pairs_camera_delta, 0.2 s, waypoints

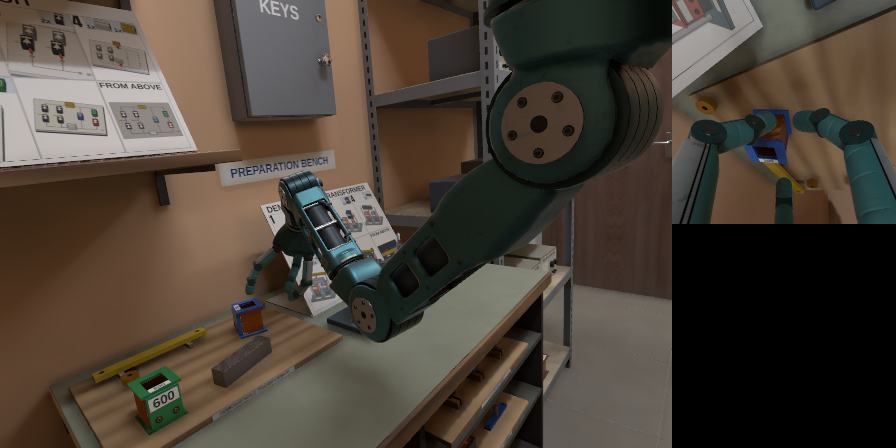R -107 144 812, -23 95 23, -16 19 -97, 58, tips 0 -18 152, 16 9 153, -67 38 152. Base. Camera 1203, -11 -97 -20

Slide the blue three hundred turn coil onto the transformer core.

position x=-32 y=-3 z=+5 rotation rx=-4.0 ry=-1.7 rz=-7.4 index index_x=+0 index_y=+0 index_z=+0 middle middle_x=+0 middle_y=+0 middle_z=+0 | base forward=+0 left=+0 turn_left=+0.0
